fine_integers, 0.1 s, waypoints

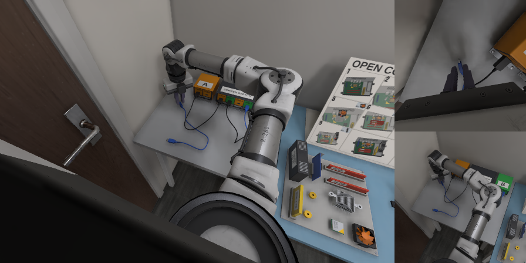R 725 306 33, 1 0 -100, 75 -66 0, 14. Camera 237 27 572, 54 22 -81, 37 -93 0
72549,30608,3300,28640,12862,78,1383

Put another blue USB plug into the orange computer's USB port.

72452,30545,1301,28558,12894,119,1383
